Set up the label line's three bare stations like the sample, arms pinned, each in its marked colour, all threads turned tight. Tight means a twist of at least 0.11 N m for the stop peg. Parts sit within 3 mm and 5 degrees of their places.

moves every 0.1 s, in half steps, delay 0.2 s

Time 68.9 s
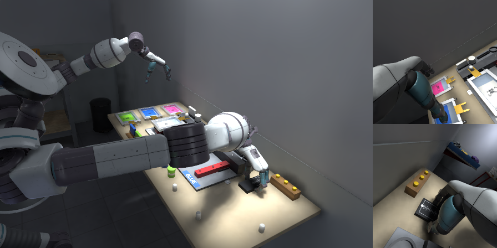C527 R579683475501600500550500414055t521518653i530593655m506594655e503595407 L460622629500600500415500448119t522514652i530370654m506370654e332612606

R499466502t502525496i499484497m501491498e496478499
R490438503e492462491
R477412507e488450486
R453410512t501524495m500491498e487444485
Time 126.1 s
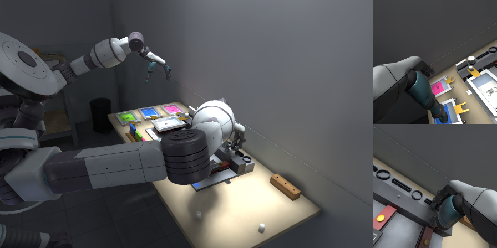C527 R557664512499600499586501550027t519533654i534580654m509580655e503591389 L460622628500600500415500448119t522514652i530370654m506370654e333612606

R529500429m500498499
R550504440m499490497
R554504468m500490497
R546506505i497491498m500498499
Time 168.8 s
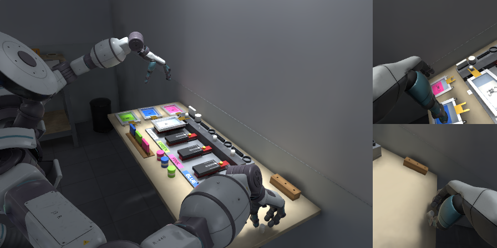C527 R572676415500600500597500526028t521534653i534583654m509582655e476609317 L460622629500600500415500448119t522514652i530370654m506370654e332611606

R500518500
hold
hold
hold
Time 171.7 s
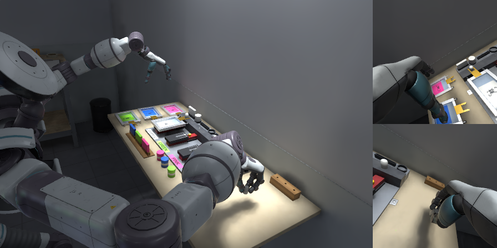C527 R561666449500600500595500532010t522542653i534572654m509573654e487600333 L460622629500600500415500448119t522514652i530370654m506370654e333611606

R464478611m500495498
R464480611500496500500e530474583
R465484609500494500500e527476586
R465482609500494500500e523476588
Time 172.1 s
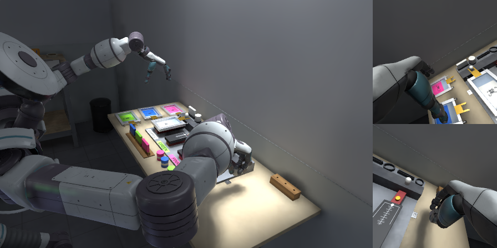C527 R554661471500600500594500535010t522542653i534573654m509573654e494595349 L460622629500600500415500448119t522514652i530370654m506370654e333612606

R465484609502494501500e521482589
R465482609e517478593
R465484609501494498500e514482594
R462484609501494498500e510482596
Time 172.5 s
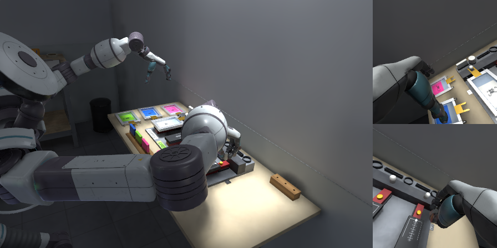C527 R547658493500600500592501539010t522542653i534573654m509573654e499590367 L460622629500600500415500448119t522514652i530370654m506370654e333612606

R465486609500494500500e507488596
R466484610500496500500e504490601
R465488609501494498500e500494598
R464490611501494498500e495492602
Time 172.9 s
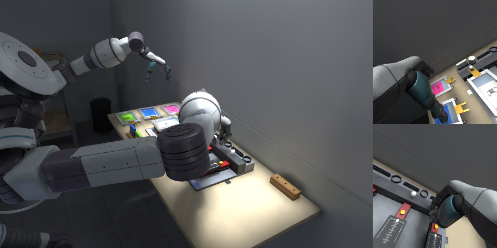C527 R541655513500600500591500542010t522542653i534573654m509573654e502587387 L460622629500600500415500448119t522514652i530370654m506370654e333611606

R464490611501494498500e491492601
R464494611e487496603
R465498609501496498500e484502603
R465500609500494500500e479504600
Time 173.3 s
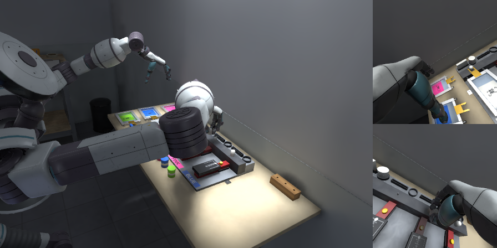C527 R533653538500600499589500546010t522542653i534573654m509573654e501585408 L460622629500600500415500448119t522514652i530370654m506370654e333611606

R464508606502494501500e478512599
R466516605503494500500e476520597
R473528585e479524580
R483536552e488524549
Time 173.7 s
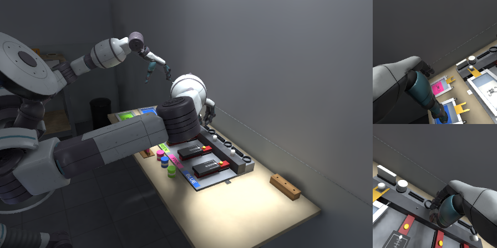C527 R525654560499600499587501549010t522542653i534573654m509573654e497586429 L460622629500600500415500448119t522514652i530370654m506370654e333612606

R494532521501498498500e496516522
R499518504
hold
hold
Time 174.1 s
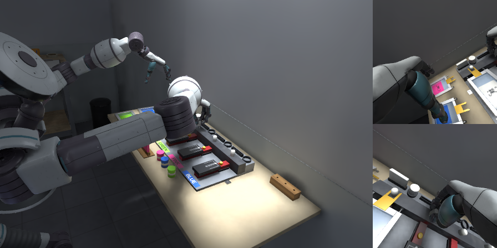C527 R522660570500600499586501550010t522542653i534573654m509573654e494591441 L460622629500600500415500448119t522514652i530370654m506370654e333612606

R498500499
hold
hold
hold
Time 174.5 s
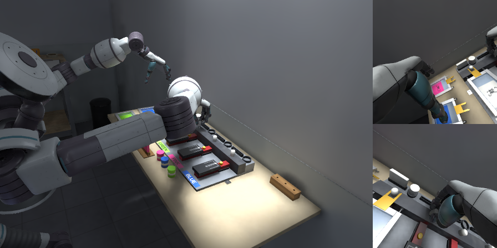C527 R522660570500600500586500551010t522542653i534573654m509573654e494591441 L460622629500600500415500448119t522514652i530370654m506370654e333612606

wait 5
R500502500
R500506500501502496500t500509497i499494498
R500510500500502493500
R500512500
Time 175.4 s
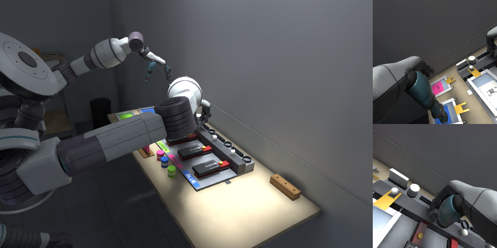C527 R522660569500600500586500550010t522542653i534573654m509573654e494591441 L460622629500600500415500448119t522514652i530370654m506370654e333612606

R502512501
R502512501501500498500
R500512500 L500500500
R501512498
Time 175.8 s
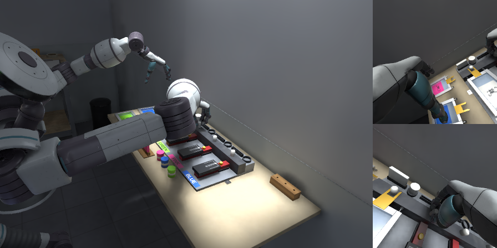C527 R522662570503600500587497550010t521541653i534572654m509572654e494591441 L460622629500600500415500448119t522514652i530370654m506370654e333612606

R502500501
hold
hold
hold
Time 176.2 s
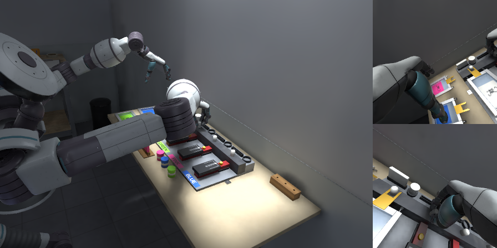C527 R522662570504600501587496550010t521541653i534572654m509572654e494592441 L460622629500600500415500448119t522514652i530370654m506370654e333612606

R498498499
hold
R500498500499500502500
R503500500499500504500
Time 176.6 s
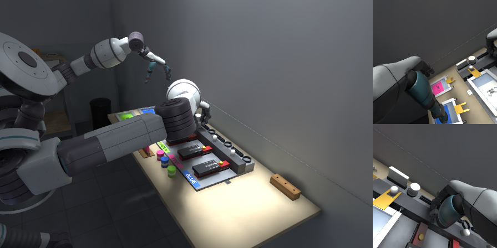C527 R522662570504600501587496550010t521541653i534572654m509572654e494592441 L460622629500600500415500448119t522514652i530370654m506370654e333612606

R503502500
R502506497
R500510500
R500512500
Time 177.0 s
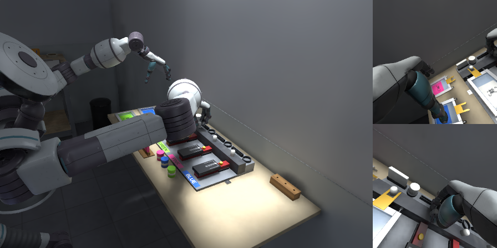C527 R523662570502600500587498550010t521541653i534572654m509572654e494592441 L460622629500600500415500448119t522514652i530370654m506370654e333612606

R500510500
hold
R500498500
hold
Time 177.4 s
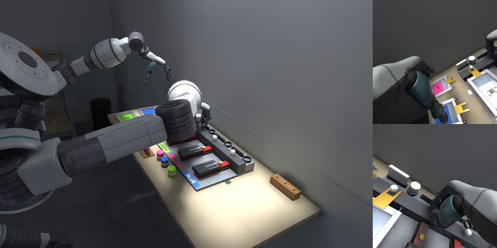C527 R523664570502600500587498550010t521542652i534572654m509572654e494593441 L460622629500600500415500448119t522514652i530370654m506370654e333612606

R498500499
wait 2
Rt501509498m500494497
Rt501508499i499496499m500495498
R501498498500500503500t500503499i499498499m500498499
R502496497499498504500t500500499i500500499m499500500
R502496497t500499500i500501500m500501500
Rt500499500
